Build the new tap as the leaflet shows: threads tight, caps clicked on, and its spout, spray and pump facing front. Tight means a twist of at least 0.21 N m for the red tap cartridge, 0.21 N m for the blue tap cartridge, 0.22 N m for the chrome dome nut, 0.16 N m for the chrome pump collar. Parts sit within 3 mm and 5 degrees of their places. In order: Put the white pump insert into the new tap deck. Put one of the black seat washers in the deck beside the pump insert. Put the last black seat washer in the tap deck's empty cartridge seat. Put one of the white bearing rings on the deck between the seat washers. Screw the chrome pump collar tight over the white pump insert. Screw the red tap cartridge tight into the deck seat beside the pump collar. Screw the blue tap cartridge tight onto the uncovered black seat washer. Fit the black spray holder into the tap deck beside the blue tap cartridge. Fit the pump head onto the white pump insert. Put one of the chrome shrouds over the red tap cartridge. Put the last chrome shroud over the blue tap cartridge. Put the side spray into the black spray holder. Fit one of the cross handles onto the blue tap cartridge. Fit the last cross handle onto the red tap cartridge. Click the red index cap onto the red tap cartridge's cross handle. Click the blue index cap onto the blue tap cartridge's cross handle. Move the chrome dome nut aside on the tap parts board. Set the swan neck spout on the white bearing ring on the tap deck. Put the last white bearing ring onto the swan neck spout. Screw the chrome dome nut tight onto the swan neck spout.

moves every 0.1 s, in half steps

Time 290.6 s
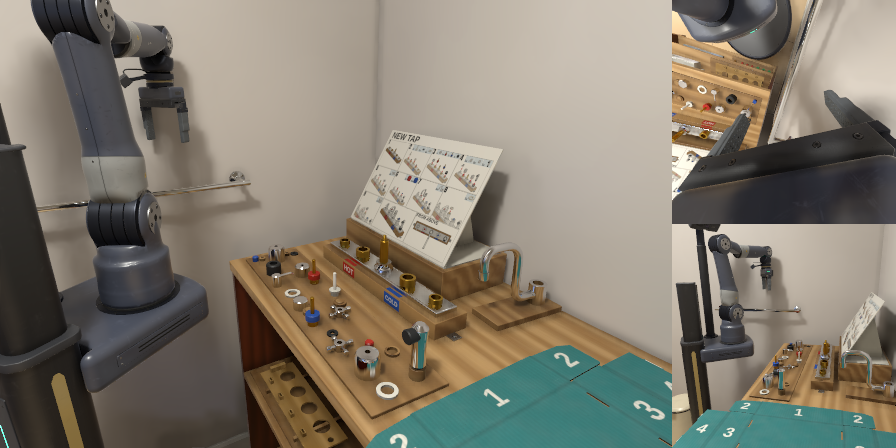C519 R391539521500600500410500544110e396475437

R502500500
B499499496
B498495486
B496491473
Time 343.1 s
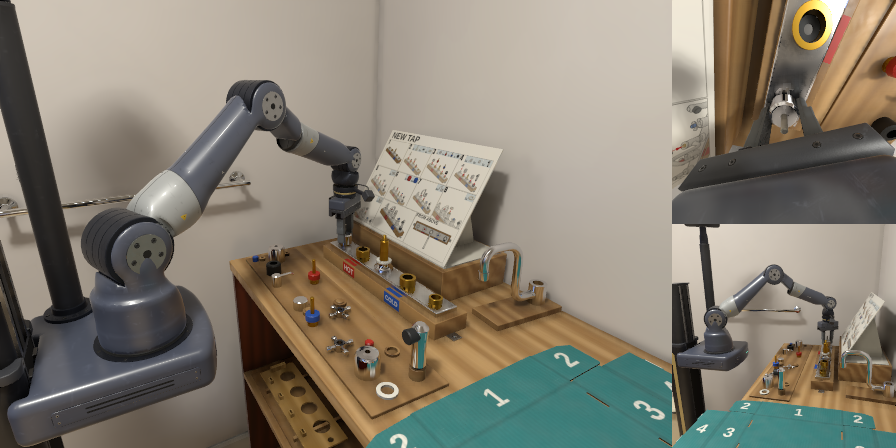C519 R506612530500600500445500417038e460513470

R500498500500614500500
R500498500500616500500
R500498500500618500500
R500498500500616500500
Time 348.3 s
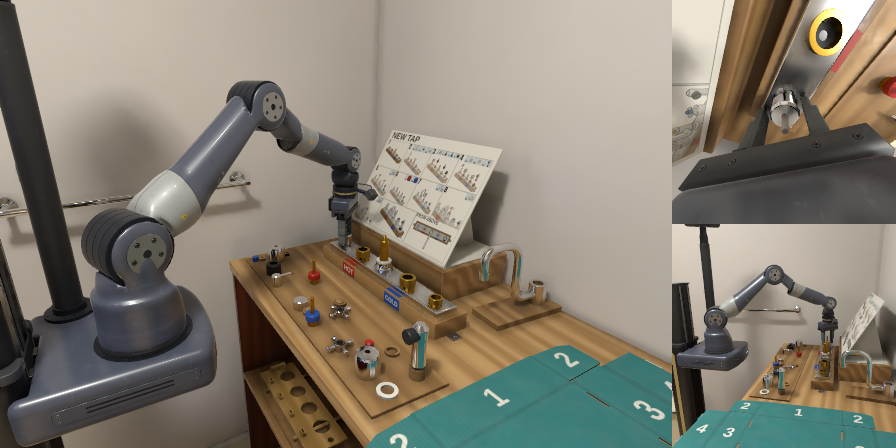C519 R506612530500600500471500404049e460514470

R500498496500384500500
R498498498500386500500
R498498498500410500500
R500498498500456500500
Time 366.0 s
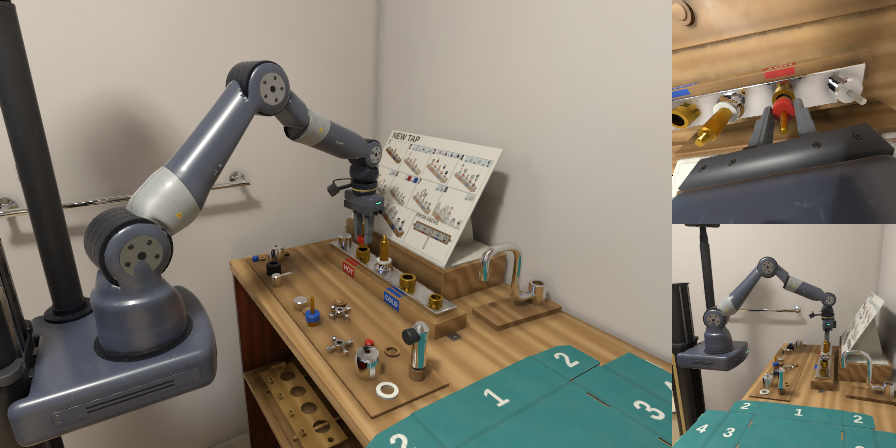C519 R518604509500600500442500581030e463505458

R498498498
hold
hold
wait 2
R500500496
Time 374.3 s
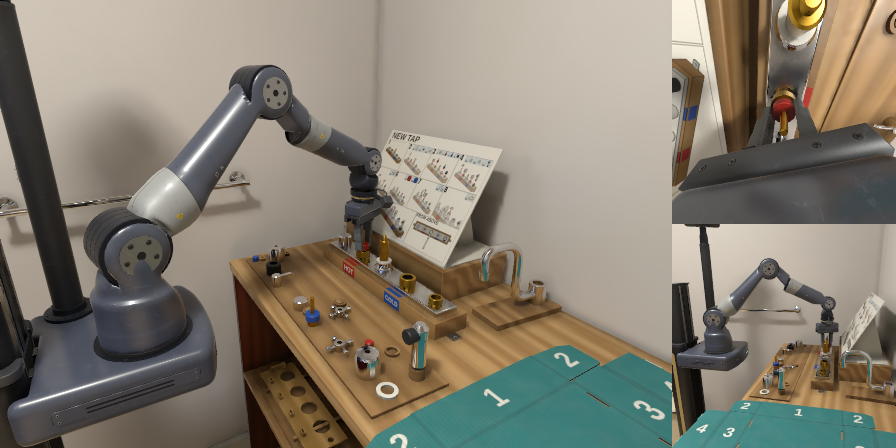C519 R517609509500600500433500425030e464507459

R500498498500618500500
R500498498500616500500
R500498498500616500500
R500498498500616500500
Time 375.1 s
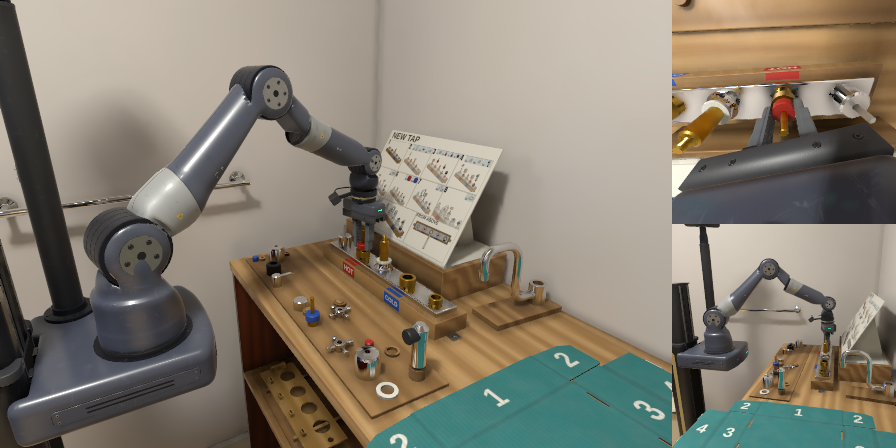C519 R517609509500600500440500580030e464507459

R500498498500618500500
R500498498502618500500
R500498498502616500500
R500498498500616500500
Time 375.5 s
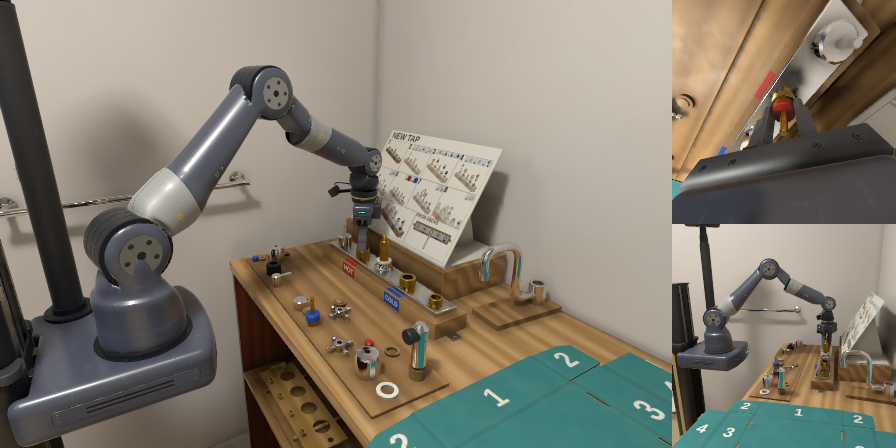C519 R517609509500600500524500597030e464507459

R500498498500618500500
R500498498500618500500
R500498498500616500500
R500498498500616500500
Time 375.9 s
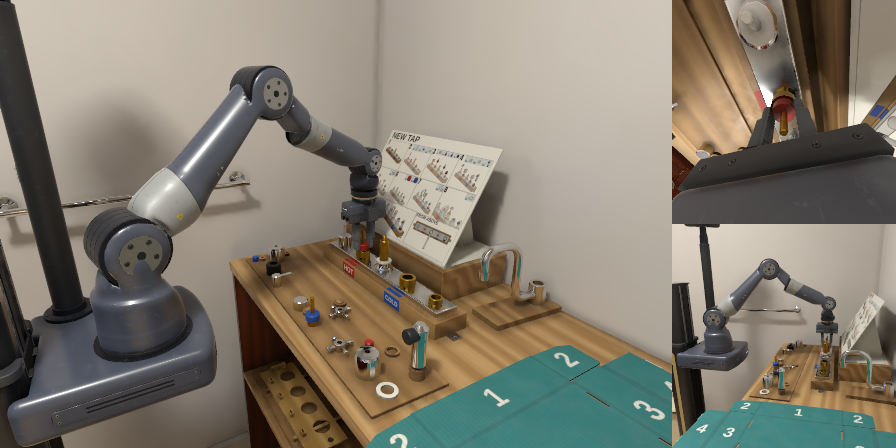C519 R517609509500600500591500542030e464507459

R500498498500616500500
R500498498500616500500
R500498498500614500500
R500498498500608500500
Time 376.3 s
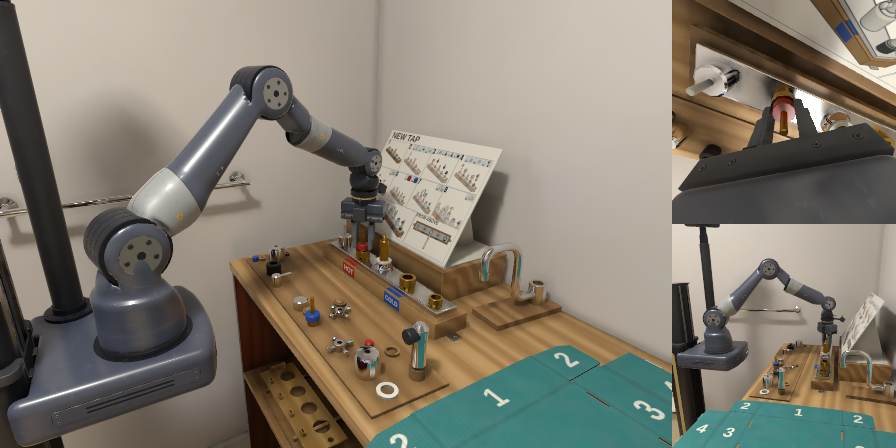C519 R517609509500600500590500457030e464507459

R500498498500568500500
hold
hold
hold
R500498498500500500511
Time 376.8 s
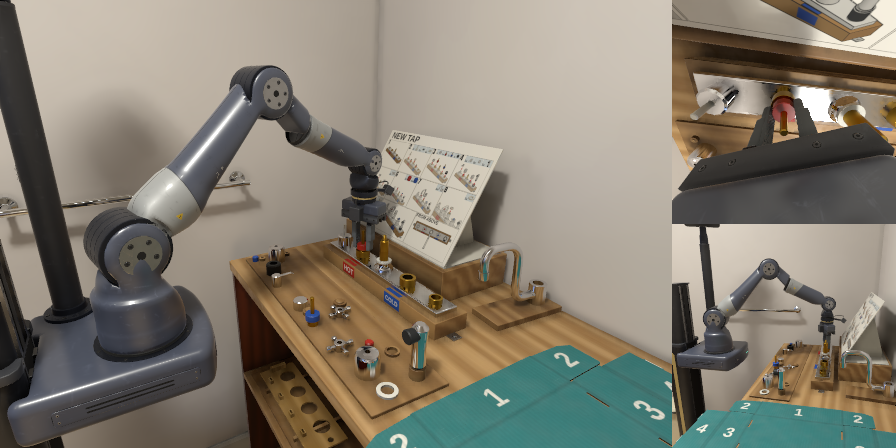C519 R517609509500600500580500440030e464507459

hold
hold
hold
R498498498500474500500
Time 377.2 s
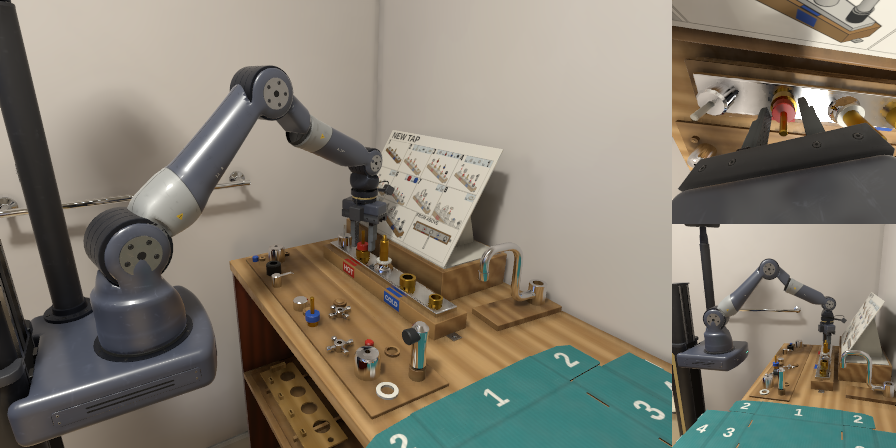C519 R518609509500600500580500440041e464507459

R498498498500426500500
R498500498500394500500
R498500498500384500500
R500498498500384500500
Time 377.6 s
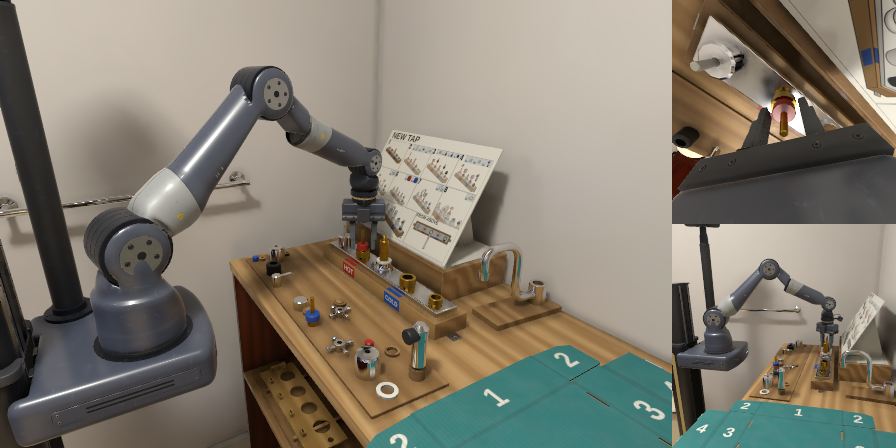C519 R517610509500600500600500505041e464507459

R500498496502382500500
R498498496502382500500
R498498498500382500500
R500498498500384500500
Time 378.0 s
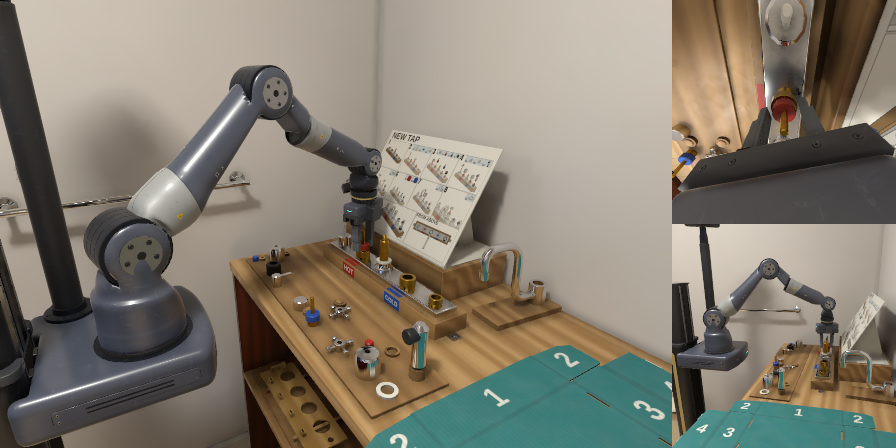C519 R517609509500600500559500581041e464507459

R500498498500384500500
R498498498500384500500
R498498498500384500500
R500498498500386500500
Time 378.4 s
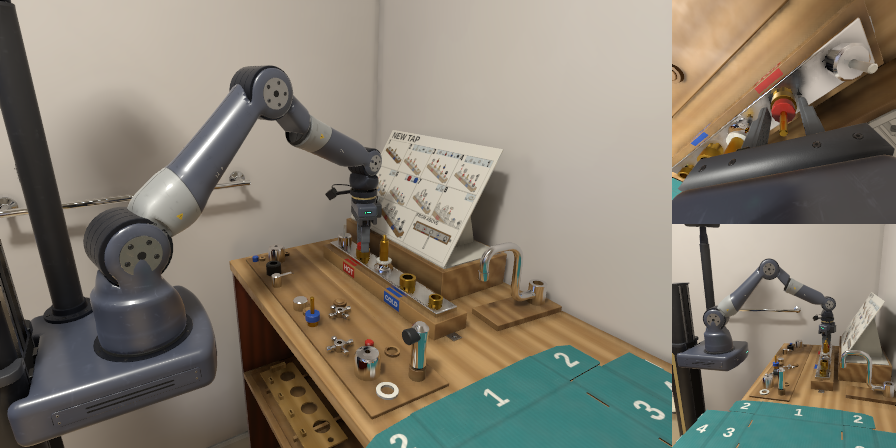C519 R517609509500600500475500597041e464507459

R500498496500384500500
R498498496500382500500
R498498498500384500500
R500498498500384500500
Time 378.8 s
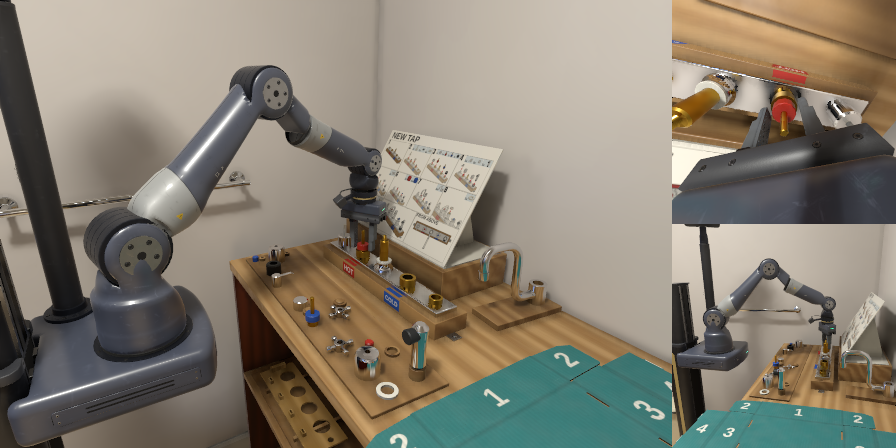C519 R517609509500600500409500541041e464507459

R500498498500384500500
R500498498500384500500
R498498498500384500500
R498498498500384500500
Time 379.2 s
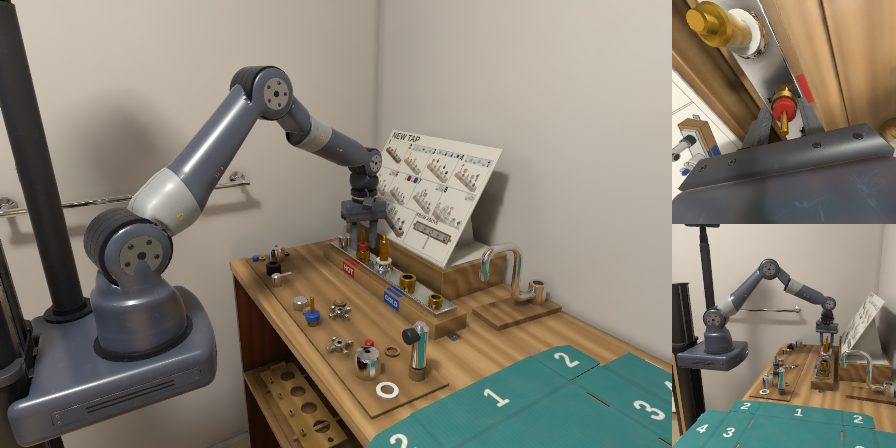C519 R517609509500600500410500456041e464507459

R500498498502384500500
R500498498502384500500
R500498496500384500500
R498498498500384500500
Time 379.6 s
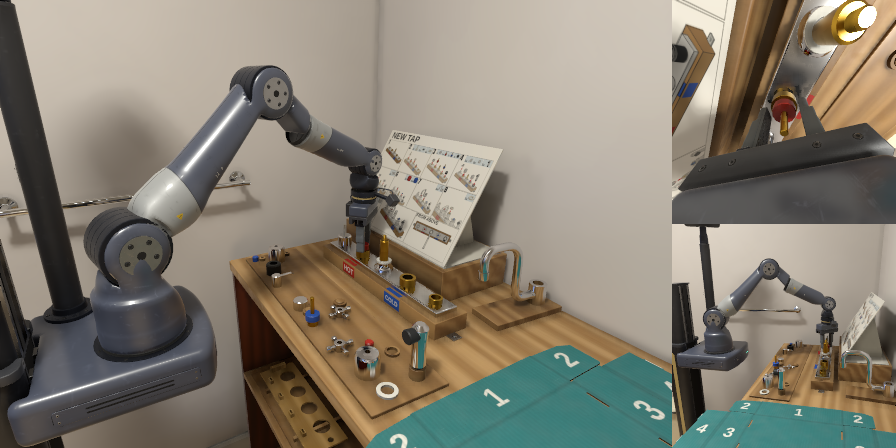C519 R518609509500600500478500403041e464507459

R498498498500384500500
R498498498500410500500
R500498498500456500500
hold
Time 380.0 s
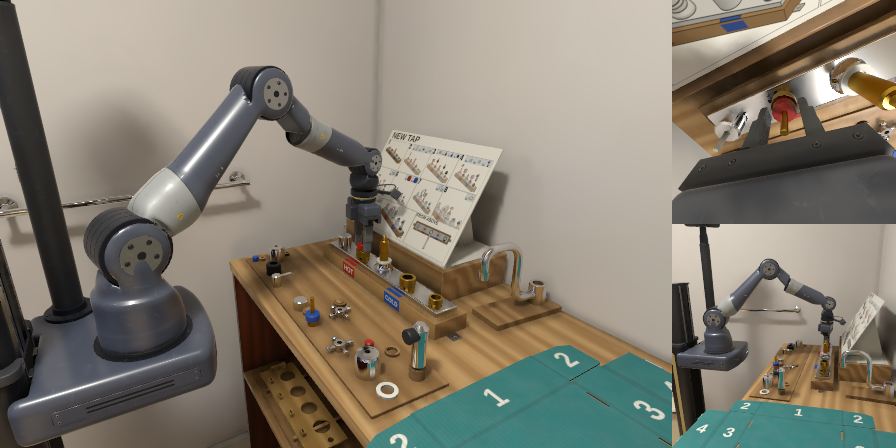C519 R517609509500600500539500408041e464507459

hold
hold
R498498498502500500460
hold
hold
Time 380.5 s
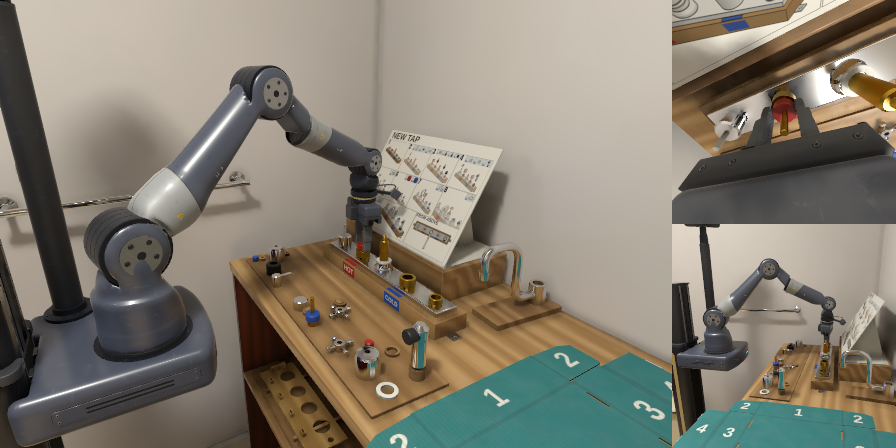C519 R517609509500600501540501408031e464507459

hold
hold
hold
R500498498500526500500
R500498498500574500500
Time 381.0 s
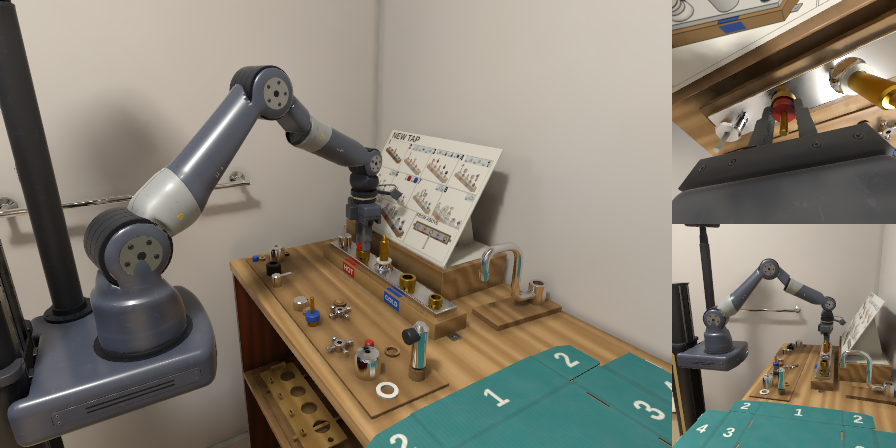C519 R517609509500600500537501407030e464507459

R500498498500606500500
R500498498500614500500
R500498498500616500500
R500498498500616500500
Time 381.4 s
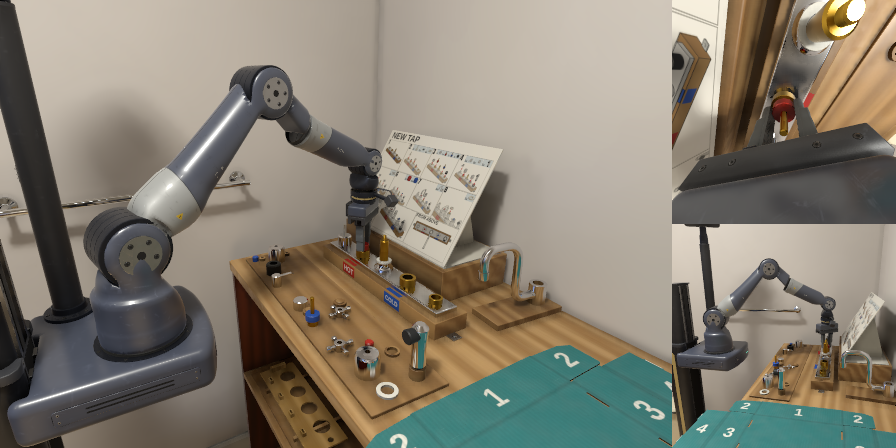C519 R517609509500600501451501413030e464507459

R500498498500616500500
R500498498500618500500
R500498498500616500500
R500498498500616500500
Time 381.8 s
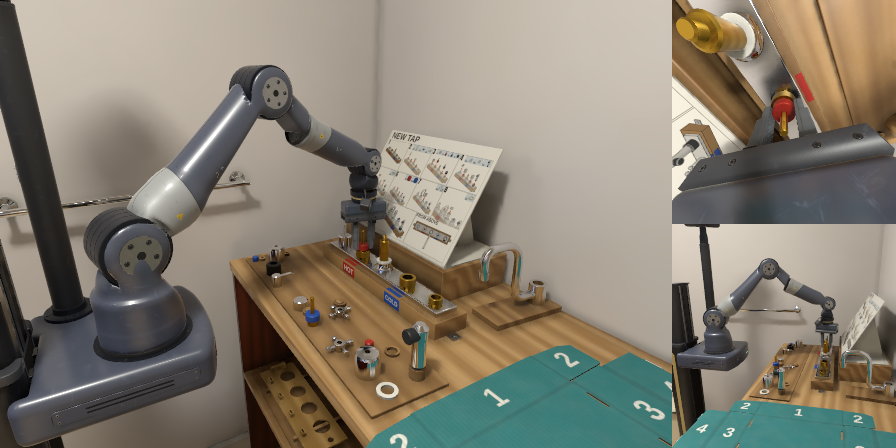C519 R517610509500600500402501482030e464507459

R500498498500618500500
R500498498500616500500
R500498498500616500500
R500498498500614500500
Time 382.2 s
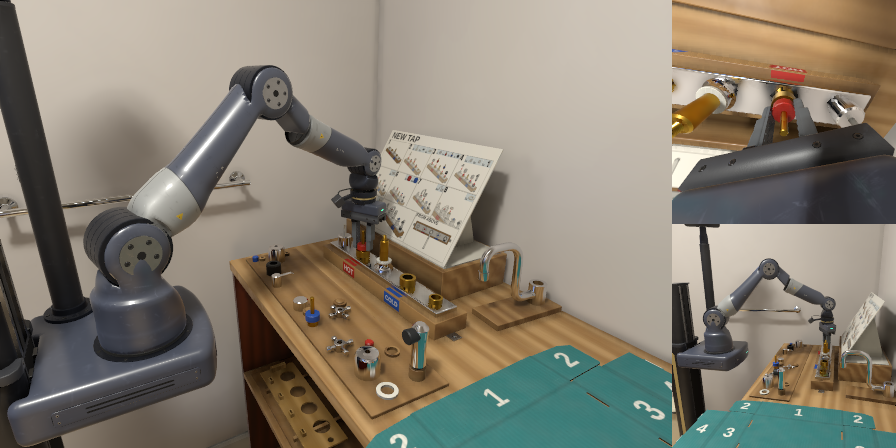C519 R517610509500600500425500566030e464507459

R500498498500616500500
R500498498500618500500
R500498498502618500500
R500498498502616500500
